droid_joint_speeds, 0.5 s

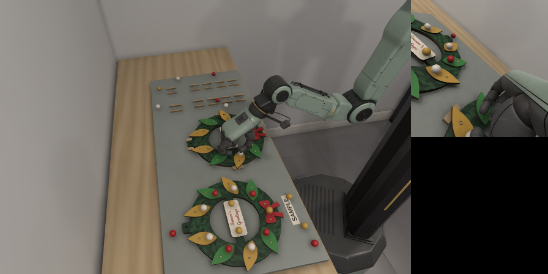R joints -29 4 114 4 -78 -6, 519 286 908, 5 4 -100, 81 58 7, 14, tips 22 33 130, 23 79 130, 8 53 90, -14 48 79. Torso joints 688. Base. Camera 410 901 1636, 23 -65 -72, -95 -30 -3

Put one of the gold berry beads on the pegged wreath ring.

[-0.48, -0.16, 0.29, -0.38, -0.19, 0.51, 0.87, 0.000, 0.003, -0.004, 0.000, 0.000, 0.000, 0.000, 0.000, 0.000, 0.000, 0.000, 0.000, 0.001, 0.000, 0.000, 0.000]
